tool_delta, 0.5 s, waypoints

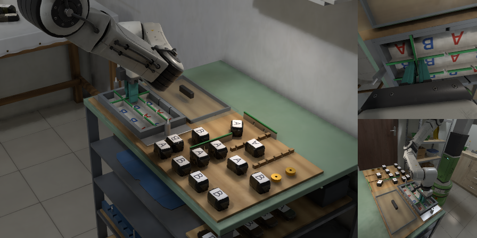R -149 831 1512, 0 100 0, 56 0 -83, 13. Base. Camera 871, 0 52 86, 100 -1 0

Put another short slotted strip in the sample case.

R512535461500500500503
